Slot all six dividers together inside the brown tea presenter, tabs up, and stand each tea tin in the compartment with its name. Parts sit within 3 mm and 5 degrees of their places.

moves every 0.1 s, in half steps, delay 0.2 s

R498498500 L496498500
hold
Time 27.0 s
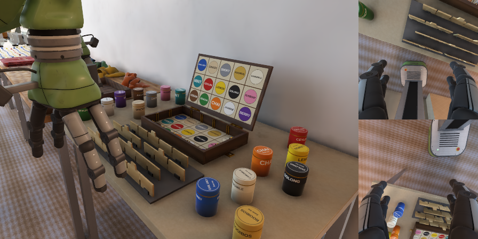C523 R464549331500600500417500555126t518426647i518574647m482574647r482426647e393507309 L429549425500600500583500445126t518574647i518426647m482426647r482574647e362503390

Re504512500 Le502498502
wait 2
Re504506500
hold
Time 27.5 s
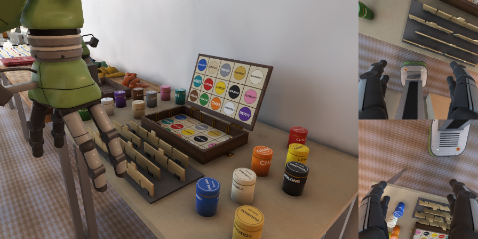C523 R464549331500600500417500555126t518426647i518574647m482574647r482426647e393509309 L429549425500600500583500445126t518574647i518426647m482426647r482574647e362503390

hold
hold
hold
B503500499
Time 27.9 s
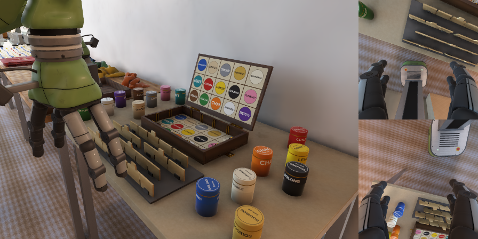C523 R464549331500600500417500555126t518426647i518574647m482574647r482426647e393510309 L429549425500600500583500445126t518574647i518426647m482426647r482574647e362504390

B509499496
B517498491
B525497487
R502502504 B532497484
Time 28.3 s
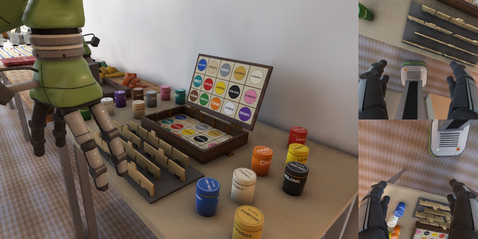C523 R465549331500600500417500556126t518426647i518574647m482574647r482426647e394509310 L431548426500600500583500444126t518574647i518426647m482426647r482574647e364504391

B539496481
B546495477
B551494475
L500500500 B554493473
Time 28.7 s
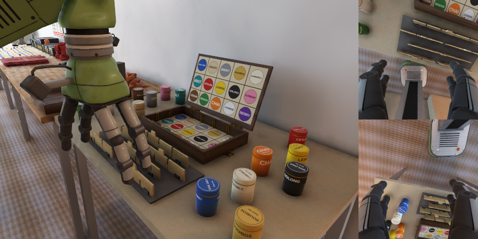C523 R474549336500600500420500560126t518426647i518574647m482574647r482426647e402510317 L445549432500600500580500440126t518574647i518426647m482426647r482574647e375504400

B556493472
B558493471
B558493471
B557493472
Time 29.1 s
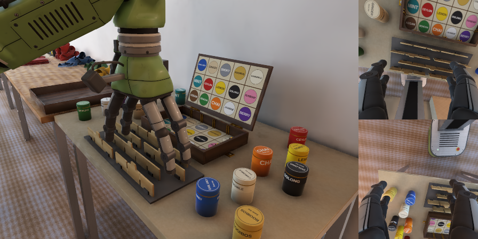C523 R490549343500600500425500566126t518426647i518574647m482574647r482426647e416510329 L468549441500600500575500434126t518574647i518426647m482426647r482574647e395504414

B555494473
B551494474
B547494476
B541495480
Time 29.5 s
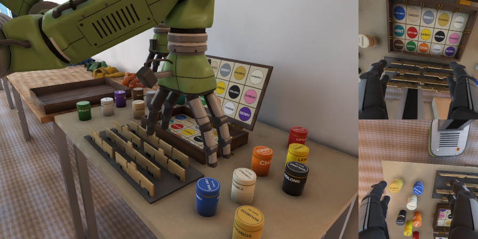C523 R507549349500600500430500572126t518426647i518574647m482574647r482426647e432510341 L493549448500600500570500428126t518574647i518426647m482426647r482574647e418504427

B534497483
B527497486
B519498490
B511499495
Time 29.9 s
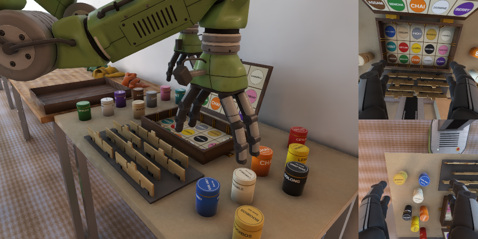C523 R519549351499600500434500576126t518426647i518574647m482574647r482426647e444509348 L511549451499600500566500425126t518574647i518426647m482426647r482574647e435504435

hold
hold
hold
hold
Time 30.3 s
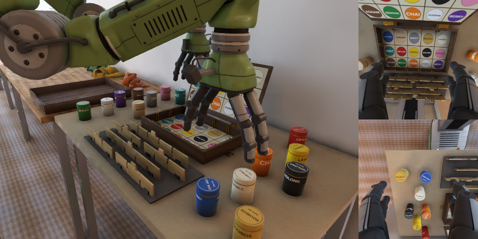C523 R522549352500600500436500576126t518426647i518574647m482574647r482426647e448509351 L515549452500600500565500424126t518574647i518426647m482426647r482574647e441504437

hold
hold
hold
hold
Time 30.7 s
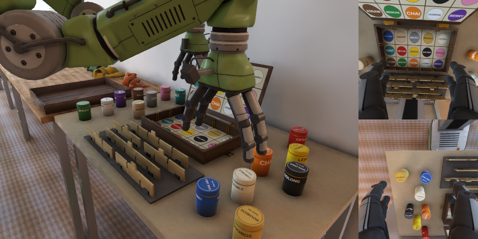C523 R521549352500600500435500576126t518426647i518574647m482574647r482426647e448510351 L515549452500600500565500424126t518574647i518426647m482426647r482574647e441504437

hold
R503506514500486500500t500502500i500498500m500498500r500502500 L485506493500486500500t500498500i500502500m500502500r500498500
R513514529500472500500t500508500i500492500m500492500r500508500e514498501 L475518486500470500500t500492500i500508500m500508500r500492500
R518520540500462500500t500512500i500488500m500488500r500512500e518496502 L471526483500462500500t500488500i500512500m500512500r500488500
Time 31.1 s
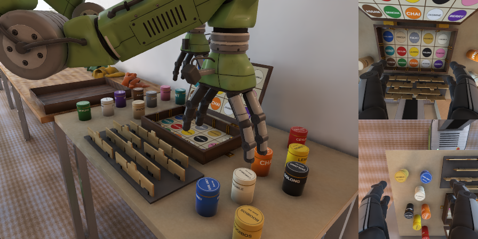C523 R522549352500600500435500576126t518426647i518574647m482574647r482426647e448510351 L515549452500600500565500424126t518574647i518426647m482426647r482574647e441504437

R518518542500460498500t500511500i500489500m500489500r500511500 L471524483500460500500t500489500i500511500m500511500r500489500
R516520542500460498500t500508499i500489499m500489499r500511499 L469526483500460500500t500492500i500511500m500511500r500489500
R514520539502460498500t500506500i500489500m500489500r500511500 L468526481500460500500t500494500i500511500m500511500r500489500
R510520539502460498500t500505500i500489500m500489500r500511500 L468526481500460500500t500495500i500511500m500511500r500489500
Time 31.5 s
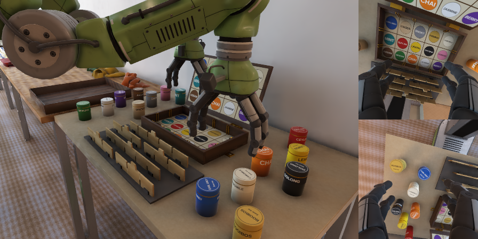C523 R526553360499600500417500556106t518439647i518561647m482561647r482439647e451509351 L509554449500600500583500444107t518561647i518439647m482439647r482561647e436508435

R507518539500460498500t500506500i500488500m500488500r500512500 L468524481500460500500t500495500i500511500m500511500r500489500
R503520538500460500500t500507500i500489500m500489500r500511500 L468524481500460500500t500493500i500511500m500511500r500489500
R503520538502460500500t500508500i500489500m500489500r500511500 L468526481500460500500t500492500i500511500m500511500r500489500
R499520538502460498500t500509500i500488500m500488500r500512500 L470526481500460500500t500491500i500512500m500512500r500488500
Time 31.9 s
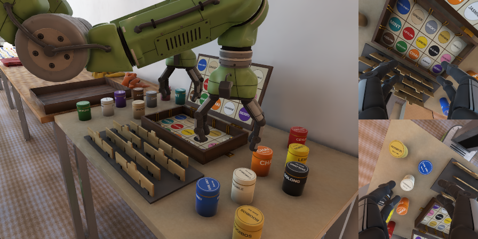C523 R528558368500600500405500531085t518446647i518547647m482547647r482453647e454511352 L503559445500600500595500470087t518554647i518452647m482452647r482548647e429513433

R497520536500460498500t500509500i500488500m500488500r500512500 L470526481500460500500t500491500i500512500m500512500r500488500
R493520535500460498500t500509500i500488500m500488500r500512500 L470526481500460500500t500491500i500512500m500512500r500488500
R491520535502460500500t500509500i500488500m500488500r500512500 L467526483500460500500t500492500i500512500m500512500r500488500
R489520535502460500500t500512500i500488500m500488500r500512500 L469524483500460500500t500489500i500513500m500513500r500488500
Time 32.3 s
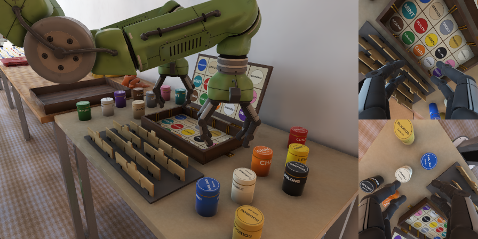C523 R528562376500600500400500502061t518457647i518534647m482534647r482466647e455512353 L497565441500600500600500499062t518543647i518466647m482466647r482534647e423517431

R489518535500460498500t500512500i500489500m500489500r500511500 L470524481500462500500t500488500i500512500m500512500r500488500
R487520533500460498500t500512500i500494500m500494500r500506500 L470526481500462500500t500488500i500506500m500506500r500494500
R485520533502460500500t500512500i500495500m500495500r500505500 L470526481500460500500t500487500i500505500m500505500r500495500
R487520535502460500500t500502500i500496499m500496499r500504499 L467526483500460500500t500498499i500504499m500504499r500496499
